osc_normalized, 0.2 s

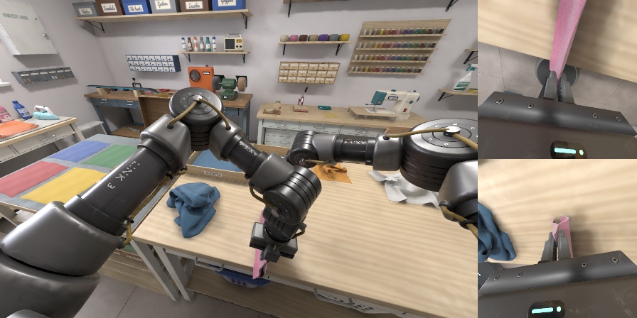R 568 -7 952, 0 25 -97, 0 -97 -25, 5. L 368 -5 952, 0 11 -99, 0 -99 -11, 5. Base. Camera 136 19 1451, 80 19 -57, 23 -97 0

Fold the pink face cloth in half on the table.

[-0.004, -0.082, -0.072, 0.085, 0.000, -0.001, 0.93, 0.001, -0.079, -0.075, 0.018, -0.007, -0.001, 0.92, 0.000, 0.000, 0.000]
